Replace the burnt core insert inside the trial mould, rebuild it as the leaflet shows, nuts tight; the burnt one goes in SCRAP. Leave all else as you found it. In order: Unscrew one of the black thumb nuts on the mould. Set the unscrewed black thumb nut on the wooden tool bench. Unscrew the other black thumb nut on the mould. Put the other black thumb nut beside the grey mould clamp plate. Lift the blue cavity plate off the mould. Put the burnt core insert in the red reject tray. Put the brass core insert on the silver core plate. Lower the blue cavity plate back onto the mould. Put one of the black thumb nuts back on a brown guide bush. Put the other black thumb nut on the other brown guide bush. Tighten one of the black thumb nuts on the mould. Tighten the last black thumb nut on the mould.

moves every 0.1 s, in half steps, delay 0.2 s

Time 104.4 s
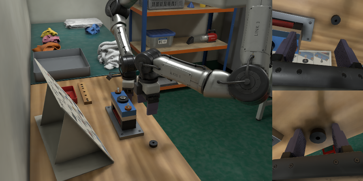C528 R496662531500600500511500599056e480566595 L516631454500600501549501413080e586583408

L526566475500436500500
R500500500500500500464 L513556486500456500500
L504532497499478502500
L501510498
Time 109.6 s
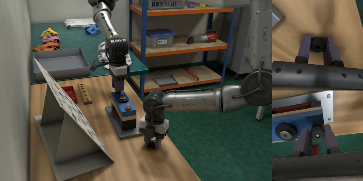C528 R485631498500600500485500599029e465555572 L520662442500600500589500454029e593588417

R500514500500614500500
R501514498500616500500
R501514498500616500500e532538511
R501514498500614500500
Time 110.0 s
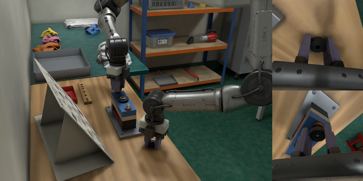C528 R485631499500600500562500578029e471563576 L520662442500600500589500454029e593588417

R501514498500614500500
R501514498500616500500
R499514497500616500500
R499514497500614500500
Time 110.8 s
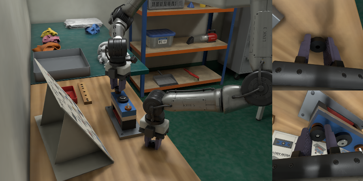C528 R485631499500600500574500433029e488578580 L520662442500600500589500454029e593588417

R498512499499614502500
R498512499500614500500
R498512499500616500500
R497512501499616502500e564534487
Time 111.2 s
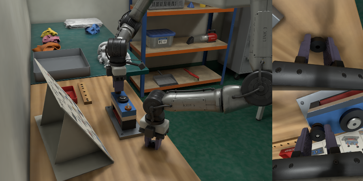C528 R485631499500600500502500400029e499585579 L520662442500600500589500454029e593588417

R497512501500614500500e564530482
R497510501500614500500e570530476
R497510501500616500500e574528471
R497510501500616500500e577526466
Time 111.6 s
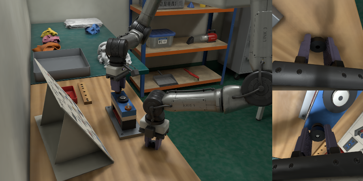C528 R485631498500600500428500430029e513592575 L521662442500600500589500454029e593588417

R499510502502614501500e577522462
R499510502500610500500
R499510502500582500500e570512456
R499510502502552501510e557506461
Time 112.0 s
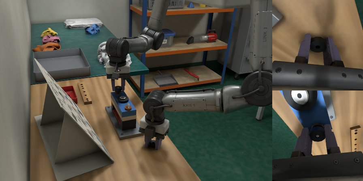C528 R485631498500600499400500504029e528596567 L520662442500600500589500454029e593588416

R499510502500524500508e534504476
hold
R499510502500502500500
hold
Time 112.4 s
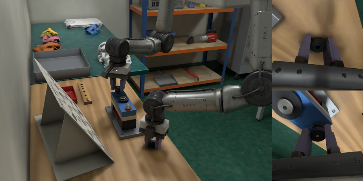C528 R485632499500600500404500527032e536597562 L520662442500600500589500454029e593588416

hold
R501498498500492500500
R501498498500454500500
R498500499500412500500
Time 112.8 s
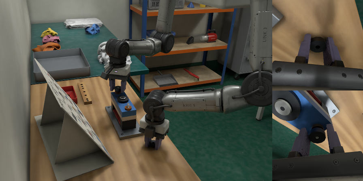C528 R485633499500600500403500526037e536597562 L520662442500600500589500454029e593588416

R497500501500390500500e424486552
R499500502500384500500
R499500502500384500500
R500500500500384500500
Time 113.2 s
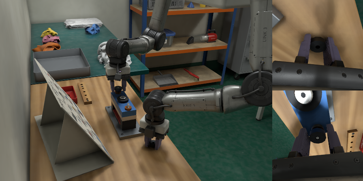C528 R485633499500600500410500456037e522595571 L520662442500600500589500454029e593588417

R500500500500386500500e423470529
R500500500499386497500
R499500502501386498500
R500500500500386500500
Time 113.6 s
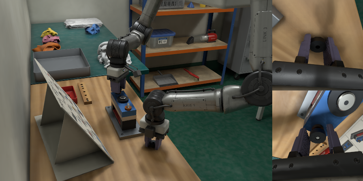C528 R485633499499600500473500404037e507589578 L520662442500600500589500454029e593588417

R500500500500384500500
R498500499501384498500
R498500499501386498500e439460502
R500500500498386499500
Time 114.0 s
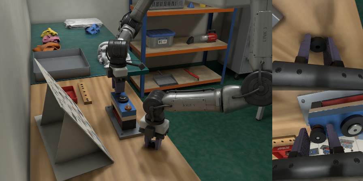C528 R485633499499600500554501416037e494582580 L520662442500600500589500454029e593588417

R500500500500386500500
R500500500501386498500
R498500499501386498500
R500500500500384500500
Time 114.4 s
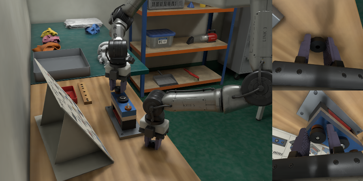C528 R485633499500600500598500482037e483574579 L520662442500600500589500454029e593588417

R500500500500384500500
R500498500500386500500
R500498500500386500500
R500500500501384498500
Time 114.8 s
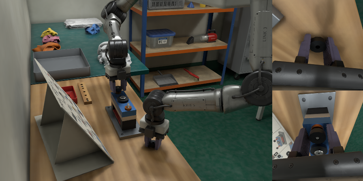C528 R485633499499600500579501561037e475567577 L520662442500600500589500454029e593588417

R500500500501384498500e463460480
R500500500500384500500
R500500500500386500500
R500500500500386500500
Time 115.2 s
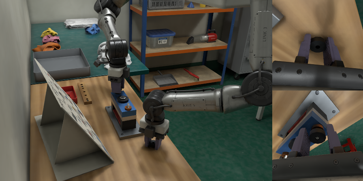C528 R485633499500600500507500600037e468559573 L520662442500600500589500454029e593588417

R500500500500386500500
R500500500500386500500
R501498498501384498500
R501498498501384498500
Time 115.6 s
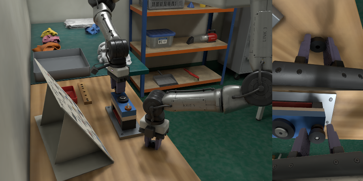C528 R485633499499600500431500573037e462551569 L520662442500600500589500454029e593588417

R500500500500384500500
R500500500500392500483
R500500500500418500500
R500500500500450500500
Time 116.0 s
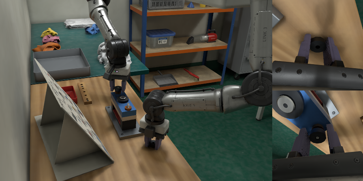C528 R485633498500600500400500499037e458543562 L520662442500600500589500454029e593588417

R500500500500478500500
hold
hold
R500500500500500500500
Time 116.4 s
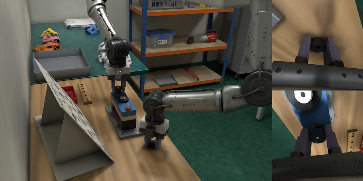C528 R485633498499600500403499476031e457541560 L520662442500600500589500454029e593588417

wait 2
R500500500500546500500
R500500500500592500500
R500500500500614500500
R500500500500616500500
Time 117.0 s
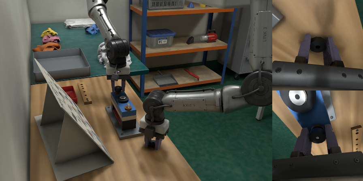C528 R485633498499600500400499507031e458544563 L520662442500600500589500454029e593588417

R500500500500616500500
R500500500500616500500
R500500500500614500500e522532524
R500500500498614499500
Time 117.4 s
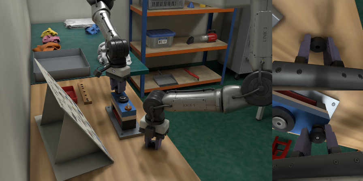C528 R485633498500600500439500579031e463553569 L520662442500600500589500454029e593588417

R500500500500616500500
R500500500500616500500
R500500500500616500500
R500500500500614500500
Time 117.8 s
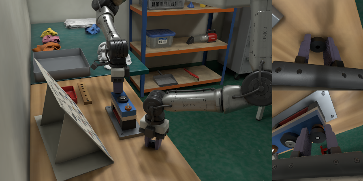C528 R485633498500600500518500598031e469560574 L520662442500600500589500454029e593588417

R500500500499614502500
R500500500500616500500
R500500500500616500500
R500500500499616502500e535532510
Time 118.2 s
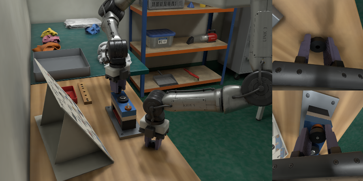C528 R485633498500600500585500553031e476568578 L520662442500600500589500454029e593588417

R500500500500614500500
R500500500500614500500
R500500500500614500500
R500500500500616500500
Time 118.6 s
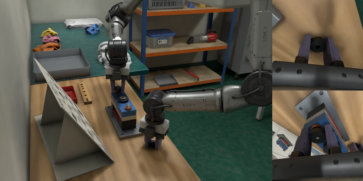C528 R485633498500600500596500473031e484575579 L520662442500600500589500454029e593588417

R500500500500616500500
R500500500500616500500
R500500500500614500500
R500500500500614500500e555532491
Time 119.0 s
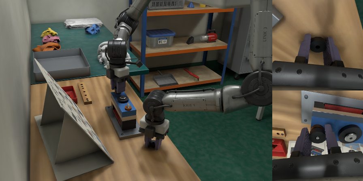C528 R485633499500600500544500410031e495583580 L520662442500600500589500454029e593588417

R500500500500614500500
R500500500500616500500
R500500500500616500500
R500500500500614500500e569528472
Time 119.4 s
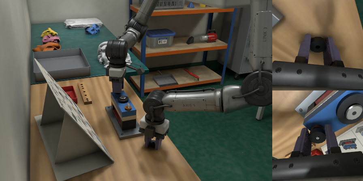C528 R485633499500600500463500407031e508590577 L520662442500600500589500454029e593588417

R498500499500614500500
R498500499500616500500
R498500499500616500500e573518455
R500500500500608500500
